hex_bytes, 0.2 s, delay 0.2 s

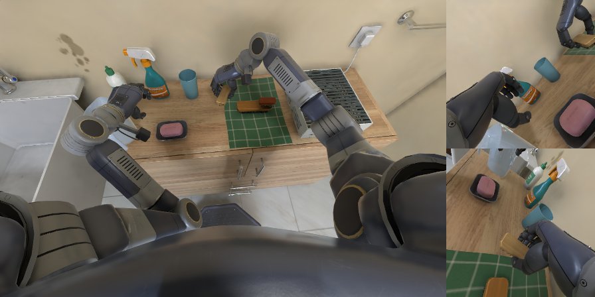R 4 513 487, 0 100 0, -97 0 25, 31, tips 16 24 124, 20 70 125, 3 70 125, -13 69 122, -27 67 110. L -261 442 373, -5 88 48, -23 45 -86, 43, tips 15 -18 124, 21 -76 125, 4 -76 125, -12 -77 122, -27 -79 109. Base. Head -5 64. Camera 1395, 0 90 44, 100 0 0

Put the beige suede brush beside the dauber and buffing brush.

7D47597FA7FD7FDAB3D4D7F28027F68008008008008008008008008008008008008008008008008008008B4800800800800800800800800800800800800800800800800800800800800
